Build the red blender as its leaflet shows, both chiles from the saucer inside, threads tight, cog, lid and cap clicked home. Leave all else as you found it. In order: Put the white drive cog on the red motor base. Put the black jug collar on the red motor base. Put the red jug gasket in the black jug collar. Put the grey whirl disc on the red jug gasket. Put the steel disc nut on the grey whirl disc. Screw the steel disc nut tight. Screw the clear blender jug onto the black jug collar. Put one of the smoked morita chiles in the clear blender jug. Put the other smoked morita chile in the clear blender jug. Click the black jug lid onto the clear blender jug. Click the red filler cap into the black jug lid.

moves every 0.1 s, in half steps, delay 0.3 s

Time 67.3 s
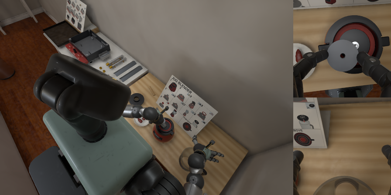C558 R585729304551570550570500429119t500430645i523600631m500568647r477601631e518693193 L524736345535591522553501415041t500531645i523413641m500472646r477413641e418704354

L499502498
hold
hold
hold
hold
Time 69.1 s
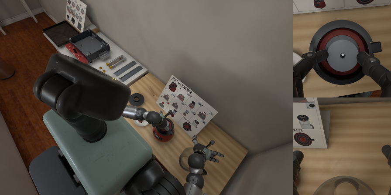C558 R585729304551570550570500429119t500430645i523600631m500568647r477601631e518693193 L529741343538590523550501414041t500531645i523413641m500472646r477413641e423703359

L497508500
L497508500
L499508498
L499508498
L497508500
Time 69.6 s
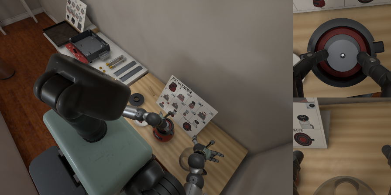C558 R585729304551570550570500429119t500430645i523600631m500568647r477601631e518693193 L529744343538590523550501414041t500531645i523413641m500472646r477413641e423702361

L497508500
L497510500
L497510500
L497498500
hold
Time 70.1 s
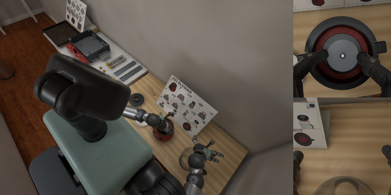C558 R585729304551570550570500429119t500430645i523600631m500568647r477601631e518693193 L529746343538589523550501414041t500531645i523413641m500472646r477413641e423702362

hold
hold
hold
hold
R491478489t500501500i500502498m500499500r500502498 Lt500491498m500515496
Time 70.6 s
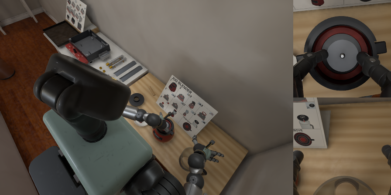C558 R585729304551570550570500429119t500430645i523600631m500568647r477601631e518693193 L529746343538590523550501414041t500531644i523413641m500472646r477413641e423702362

R482460473503504500500t500505500m500495500 L497496500t500497500i500499500m500505499r500499500
R467464447511516504500t500508500m500492500 Lt500501500m500499500
R457480423521528509500t500510500m500490500r500502498 L496496498
R455494409526536509500t500509500m500490500 Lt500501500i500500501r500500501
R460506405529540509500t500507500m500490500 L496490501i500502501m500499500r500502501
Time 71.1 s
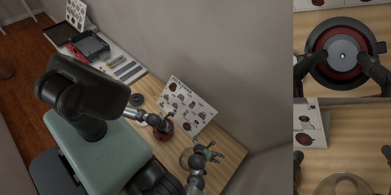C558 R584725302552569550569501428116t500432645i523600632m500566647r477601631e517691190 L529746343538590523550501414042t500531645i523413641m500472646r477413641e423702362

R466520403528540510500t500506500m500489500 L495470510t500503500i500501501m500498500r500501500
R473528405525540510500t500506499m500489499 L493446519503498500500t500505500m500496500
R478536405522538513500t500507499m500489499 L486428539511492504500i500496498r500495497
R485544407516538515500t500508499m500489500 L482420558519486507500t500502500i500490493m500497500r500487492
R495552415506536519500t500508500m500489501 L477422571525482507500i500492495r500489493
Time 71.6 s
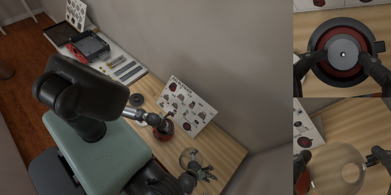C558 R573724278561563548543525413088t500444646i523600632m500550647r477600631e486677177 L528743343538589523550501414046t500533645i523416643m500469646r477417643e422702361

R505556421498534523500t500509500m500489500 L471426576528480508500i500489492r500488491
R515558432491532524500t500509500m500495500 L469430577527480506500i500490492r500493494e516472549
R522560441487530525500t500509500m500495500e505540527 L468430579525482505500
R529556451481526524500t500509500e496566554 L462432578523484502500r500495496
R534556460479524524500t500510500e501582574 L459432581519488497500i500497497
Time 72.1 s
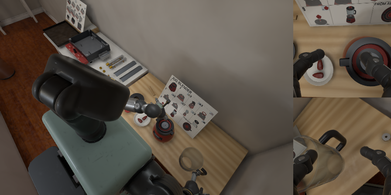C558 R571737253565568533506539408061t500454645i523600632m500533647r477600631e473666174 L523723359530585543560518422053t500537645i523406636m500466646r477407637e427697371

R539558469476522524500t500503500m500494499r500502498e514592586 L456434583511492491500r500495496
R541558477476520521500t500511498i500500499m500481495r500499500e533586583 L455438582502494487500r500496497
R542556484476518518500t500502500i500503497m500501500r500502498e560568557 L452438582497498484500i500497497r500496497
R539550490479516516500t500503500m500502501e581542523 L454440578494502481500r500496496
R533542492484512512500i500507494m500509502r500504496e579526503 L452444576493502480500r500496496
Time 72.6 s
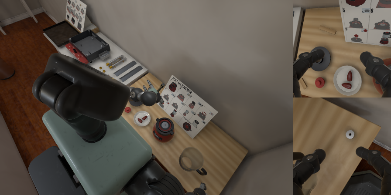C558 R579754240553585506476521405044t500466645i523600632m500528647r477600631e474683189 L513705381524576560570530435053t500537645i523400631m500466646r477403634e421690381

R524536495489508509500i500504496m500505501r500504496e565516499 L452450573491504481500
R516522497494504505500i500504496e543508500 L451468572490504482500r500498498
Re518502500 L450488570491502484500
R499502498i500504496r500504496 L458514555494502487500
Ri500504496 L475536529495502491500r500495495
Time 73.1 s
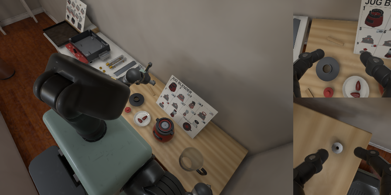C558 R588767238540591485462502407038t500470645i523601631m500526646r477598633e491695197 L501690403538575554572512432053t500537645i523400632m500466646r477402633e406697368

L489534512
L497514503
Rr500504496 L497504500500498500500
hold
L499500498
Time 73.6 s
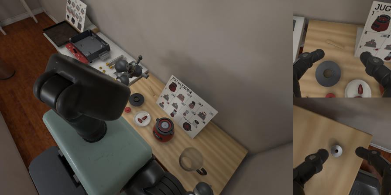C558 R589769237539591484462500408040t500470645i523600632m500528647r477598633e493695197 L493693415547574547571500430053t500537645i523400631m500466646r477403634e423708339

hold
R501504502499498498500r500504496
R501522507498490494500
R501538513496484493500
R499548511496484493500
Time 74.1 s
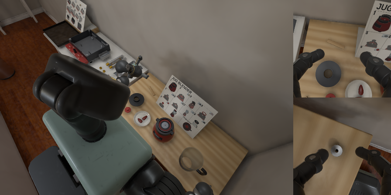C558 R589769237539591484462500408040t500470645i523600632m500528647r477597634e493695197 L493694415547574548572500430053t500537645i523400631m500466646r477402633e422708339

R501546510498486491500r500504497
R498536504
R497526500
R497512500r500504496
hold
